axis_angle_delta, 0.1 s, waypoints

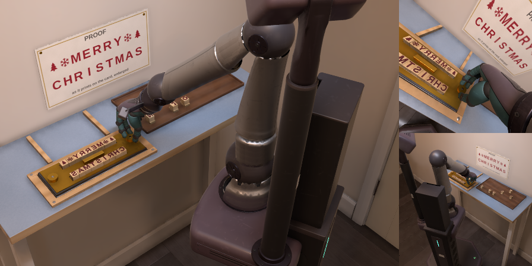R 421 -42 37, 2 4 -100, 94 -33 1, 16, tips 14 27 125, 24 59 125, 6 57 126, -10 43 56, -22 42 51. Base. Camera -205 874 1013, 31 -68 -66, -90 -43 2

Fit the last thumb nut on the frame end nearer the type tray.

position: -0.1 0.1 0.0; rotation: 0.00 0.00 -1.00 12.0; gripper: 0.2; thumb: 0.2 1.8 -0.5; index: -0.2 -1.1 -0.4; middle: 0.0 -0.9 -0.4; ring: 0.0 0.0 0.0; little: 0.1 -0.1 0.1
base: 0.0 0.0 0.0
